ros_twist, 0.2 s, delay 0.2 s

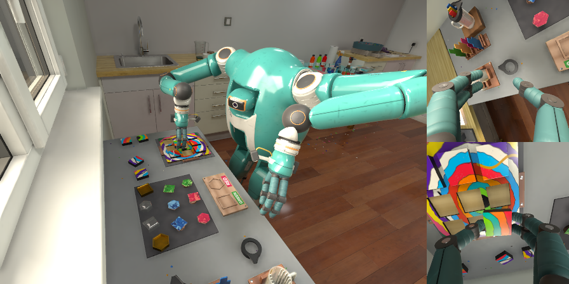R 375 -109 64, 12 4 -99, 29 96 7, 42, tips 0 -30 145, 12 29 146, -12 29 147. L 379 407 166, 42 19 -89, -56 -72 -42, 52, tips 0 35 145, 12 -34 146, -12 -34 146. Base. Camera 726 634 598, -49 -68 -54, -83 56 6

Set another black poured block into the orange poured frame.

right_twist: {linear: {x: -0.009, y: 0.009, z: -0.017}, angular: {x: -0.03, y: 0.07, z: 0.04}}
right_gripper: {position: 0.028}
right_thumb: {thumb_x: 0.000, thumb_y: 0.000, thumb_z: 0.000}
right_index: {index_x: 0.000, index_y: 0.000, index_z: 0.000}
right_middle: {middle_x: 0.000, middle_y: 0.000, middle_z: 0.000}
left_twist: {linear: {x: 0.000, y: 0.000, z: 0.000}, angular: {x: 0.00, y: 0.00, z: 0.00}}
left_gripper: {position: 0.052}
left_thumb: {thumb_x: 0.000, thumb_y: 0.000, thumb_z: 0.000}
left_index: {index_x: 0.000, index_y: 0.000, index_z: 0.000}
left_middle: {middle_x: 0.000, middle_y: 0.000, middle_z: 0.000}
cmd_vel: {linear: {x: 0.000, y: 0.000}, angular: {z: 0.00}}
